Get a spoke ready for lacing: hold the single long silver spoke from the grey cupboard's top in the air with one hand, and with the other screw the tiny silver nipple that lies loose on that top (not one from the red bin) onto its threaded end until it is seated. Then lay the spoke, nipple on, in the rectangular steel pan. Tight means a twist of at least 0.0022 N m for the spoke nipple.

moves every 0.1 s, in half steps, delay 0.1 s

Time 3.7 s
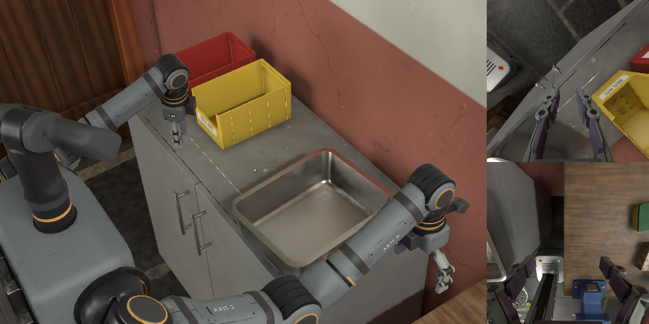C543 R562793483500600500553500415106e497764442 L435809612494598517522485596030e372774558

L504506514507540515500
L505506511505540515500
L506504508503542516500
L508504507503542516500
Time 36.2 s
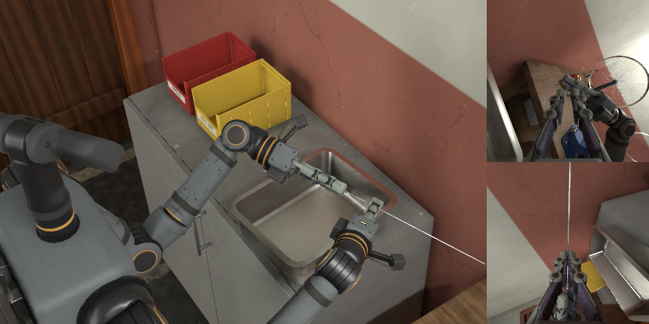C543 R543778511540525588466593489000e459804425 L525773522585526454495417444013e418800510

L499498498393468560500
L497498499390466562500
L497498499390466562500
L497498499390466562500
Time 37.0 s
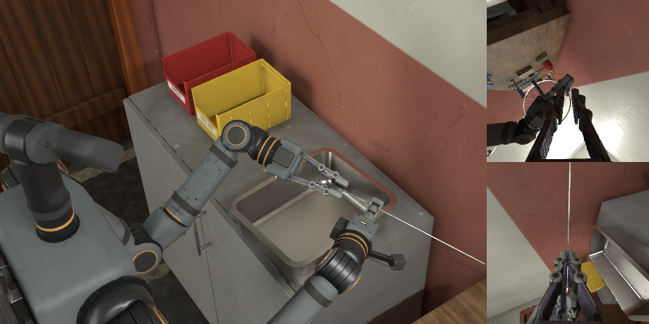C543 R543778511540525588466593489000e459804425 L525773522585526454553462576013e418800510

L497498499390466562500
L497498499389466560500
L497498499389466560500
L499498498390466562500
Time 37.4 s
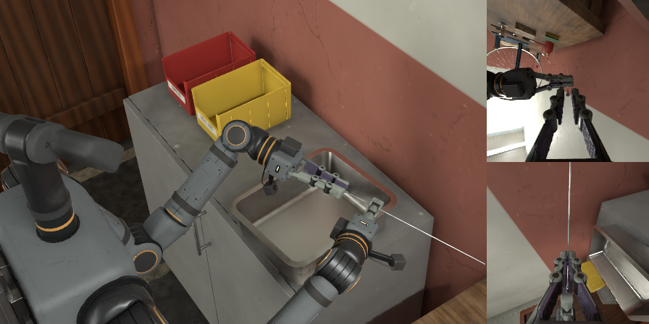C543 R543778511540525588466593489000e459804425 L525773522585526454537532587013e418800510

L499498498390466562500
L499498498390466562500
L497498499390466562500
L497496499390466562500
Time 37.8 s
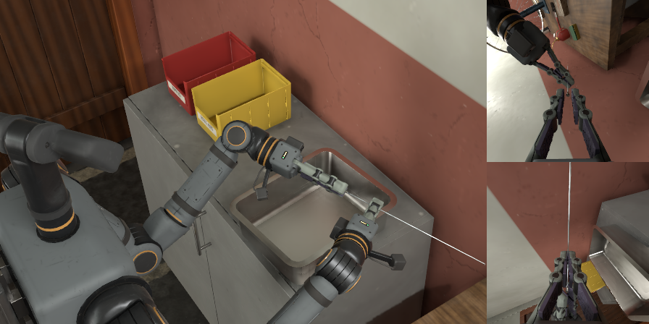C543 R543778511540525588466593489000e459804425 L525773522585526454496589544013e418800510

L497498499389466560500
L499498498389466560500
L499498498389466560500
L497498499390466562500
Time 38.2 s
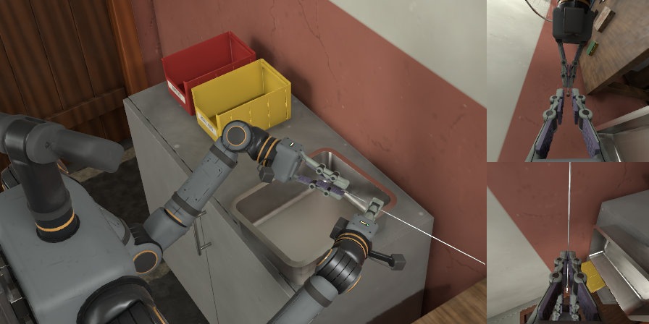C543 R543778511540525588466593489000e459804425 L525773522585526454455581463013e418800510

L497498499390466562500
L497498499390466562500
L499498498389466560500
L499498498389466560500
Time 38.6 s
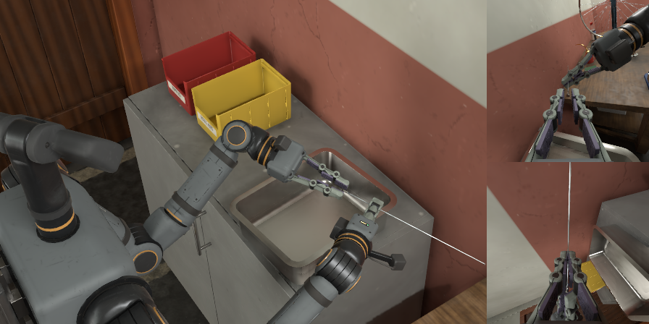C543 R543778511540525588466593489000e459804425 L525773522585526454448525418013e418800510

L499498498390466562500
L497498499411472550500
L497498499449484528500
hold
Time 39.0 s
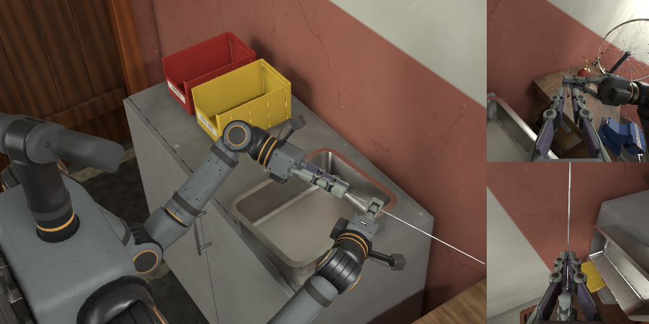C543 R543778511540525588466593489000e459804425 L525773522585526454474445421013e418800510

hold
L497498499500500500500
hold
hold
L497498499500500500493
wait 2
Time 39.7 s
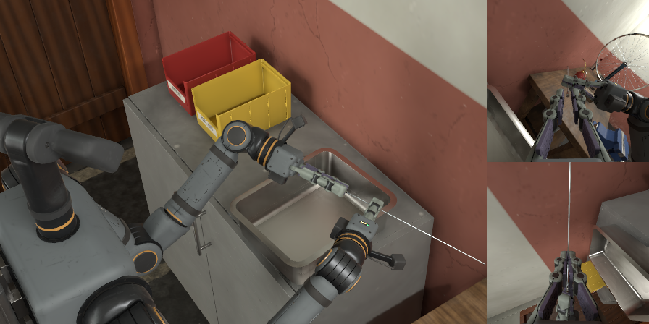C543 R543778511540525588466593489000e459804425 L525773522585526454476442423013e418800510

hold
hold
hold
L499498498521506488500
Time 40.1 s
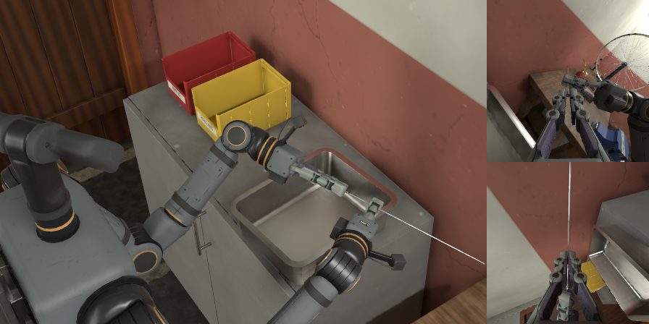C543 R543778511540525588466593489000e459804425 L525773522585526454476442423006e418800510

L499498498559518466500
L499498498593528449500
L497498499607534440500
L497498499610534438500
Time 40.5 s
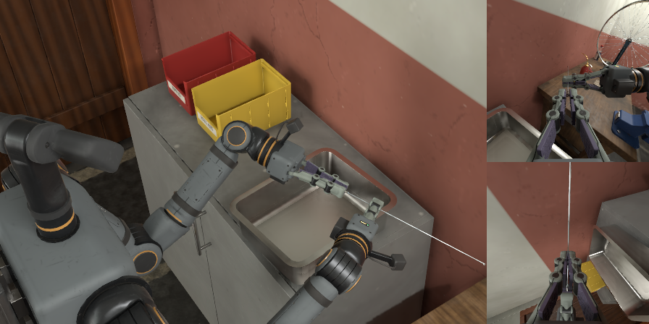C543 R543778511540525588465593489000e459804425 L525773522585526454454493412006e418800510

L497498499610534438500
L499498498612534438500
L499498498612534438500
L499498498610534438500
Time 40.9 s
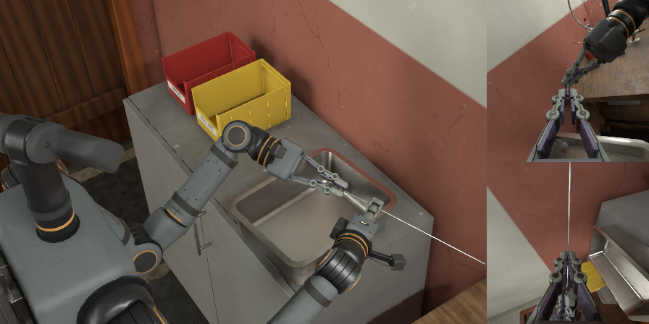C543 R543778511540525588465593489000e459804426 L525773522585526454450568447006e418800510

L497498499610534438500
L497498499610534438500
L499498498610532438500
L499498498610532438500
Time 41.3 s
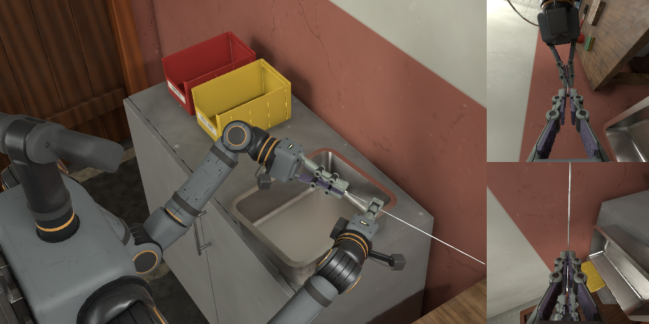C543 R543778511540525588465593489000e459804426 L525773522585526454475597508006e418800510

L499496498610534438500
L499496498613534439500
L498498501612534438500
L497498499610534438500
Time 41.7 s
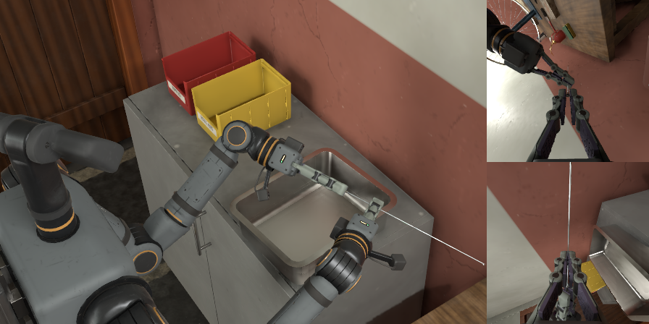C543 R543778511540525588465593489000e459804425 L525773522585526454518567572006e418800510

L497498499610534438500
L499498498610534438500
L499498498610534438500
L499498498610534438500
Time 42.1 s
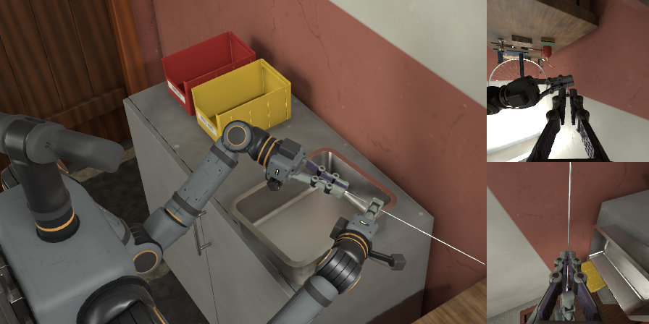C543 R543778511540525588465593489000e459804425 L525773522585526454550492586006e418800510

L497498499612532438500
L497498499612532438500
L497496499610534438500
L499496498610534438500
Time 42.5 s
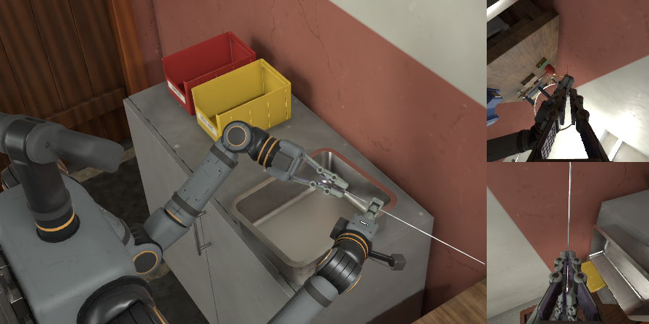C543 R543778511540525588465593489000e459804425 L525773522585526454547422542006e418800510

L499498498610534438500
L499498498610534438500
L497498499610534438500
L497498499589528450500
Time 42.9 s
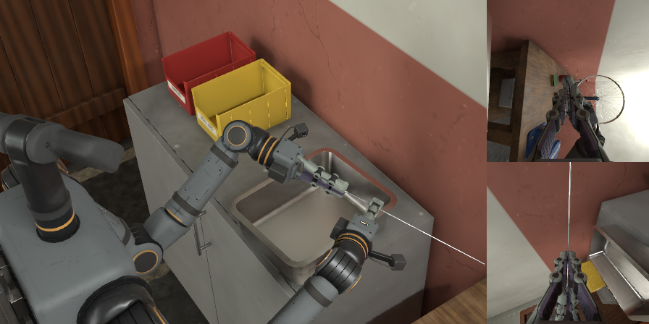C543 R543778511540525588465593489000e459804425 L525773522585526454513406470006e418800510

L497498499552516470500
hold
hold
hold
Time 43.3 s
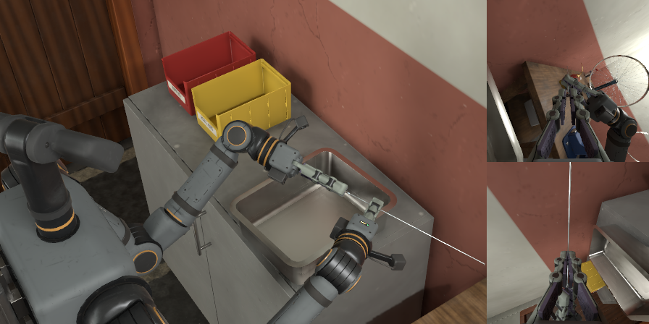C543 R543778511540525588465593489000e459804425 L525773522585526454492420441006e418800510

L499498498498500501507
hold
L497498499500500500500
hold
L497498499495498503500
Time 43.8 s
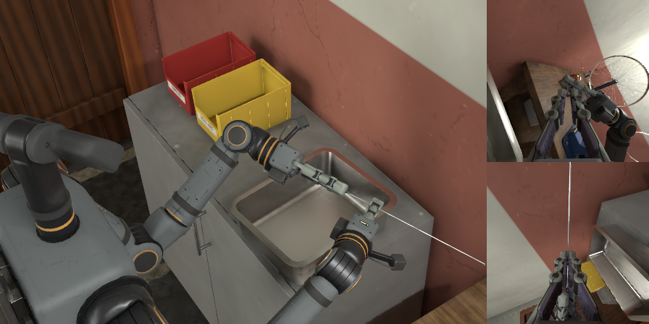C543 R543778511540525588465593489000e459804425 L525773522585526453492419441013e418800510

L499498498460488523500
L499498498423476544500
L497498499399468557500
L497498499391466561500
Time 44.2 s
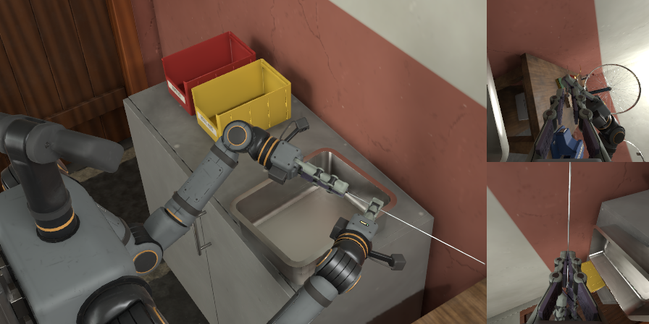C543 R543778511540525588466593489000e459804425 L525773522585526454512406469013e418800510

L497498499389466560500
L497498499389466560500
L497498499390466562500
L497498499390466562500
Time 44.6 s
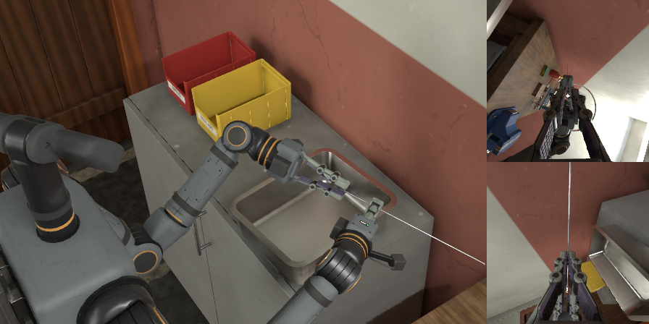C543 R543778511540525588466593489000e459804425 L525773522585526454543416534013e418800510

L499496498388466562500
L499498498388466562500
L499498498390466562500
L497498499390466562500
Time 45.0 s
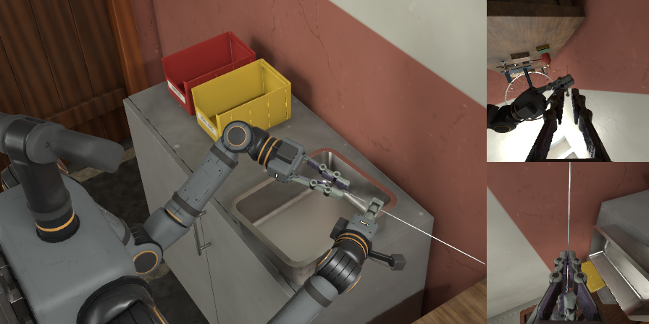C543 R543778511540525588466593489000e459804425 L525773522585526454551482584013e418800510

L497498499390466562500
L497498499389466560500
L497498499389466560500
L497498499390466562500
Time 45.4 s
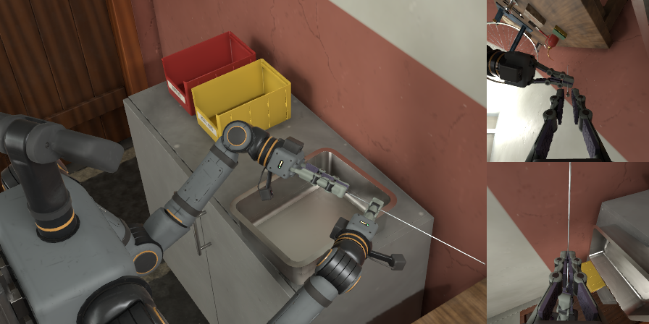C543 R543778511540525588466593489000e459804425 L525773522585526454523559577013e418800510

L497498499390466562500
L497498499390466562500
L497498499389466560500
L497498499389466560500
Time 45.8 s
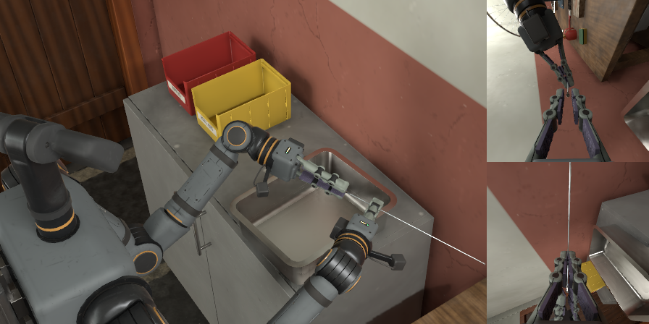C543 R543778511540525588466593489000e459804425 L525773522585526454480596518013e418800510

L497498499389466560500
L499498498390466562500
L499498498390466562500
L499496498388466562500
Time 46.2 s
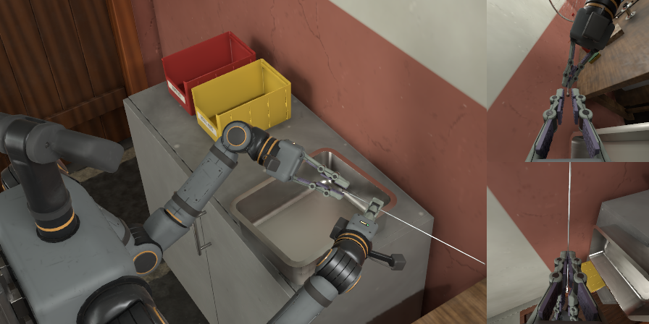C543 R543778511540525588466593489000e459804425 L525773522585526454450568447013e418800510

L497498499387466561500
L497498499389466560500
L497498499390466562500
L497498499397468558500
